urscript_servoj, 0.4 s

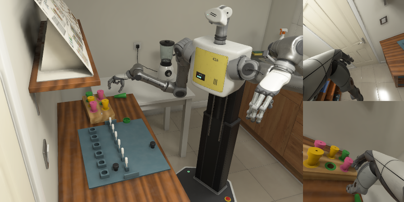R joints -19 11 44 124 14 -61 17, 299 -678 989, 29 -20 -94, 59 -73 34, 59, tips 12 14 134, 25 88 136, 7 89 135, -11 43 72. L joints 30 93 12 117 91 -93 36, 509 484 1426, 0 0 -100, -100 0 0, 104, tips 9 10 133, 25 -112 135, 7 -113 135, -11 -113 131. Torso joints 879. Base. Camera 1328 794 1901, -60 -63 -49, -73 68 2
servoj([-0.3305, 0.1978, 0.7615, 2.1639, 0.2429, -1.0574, 0.2954]) # right
rq_move(111) # right
set_thumb([0.012, 0.014, 0.134]) # right
set_index([0.025, 0.088, 0.136]) # right
set_middle([0.007, 0.089, 0.135]) # right
set_ring([-0.011, 0.043, 0.072]) # right
servoj([0.5168, 1.6218, 0.2022, 2.0454, 1.5898, -1.6243, 0.6222]) # left
rq_move(0) # left
set_thumb([0.009, 0.010, 0.133]) # left
set_index([0.025, -0.112, 0.135]) # left
set_middle([0.007, -0.113, 0.135]) # left
set_ring([-0.011, -0.113, 0.131]) # left
set_torso([0.879])
set_base([0.000, 0.000, 0.0000])

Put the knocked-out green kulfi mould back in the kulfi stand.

servoj([-0.2561, 0.0269, 0.8629, 2.1804, 0.0624, -0.9949, 0.4315]) # right
rq_move(110) # right
set_thumb([0.012, 0.013, 0.134]) # right
set_index([0.025, 0.089, 0.136]) # right
set_ring([-0.011, 0.044, 0.072]) # right
